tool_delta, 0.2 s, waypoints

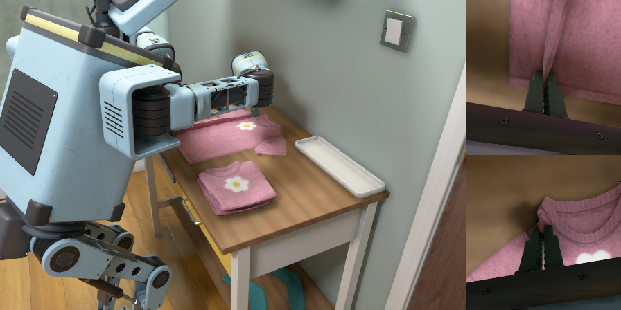R 91 642 1355, 23 97 12, 46 0 -89, 5. L -203 643 1202, 1 100 1, 45 0 -90, 4. Base. Camera 659, 0 52 85, 100 -1 0

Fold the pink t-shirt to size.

R504508487500500500502 L500507487500500500497 B500500500
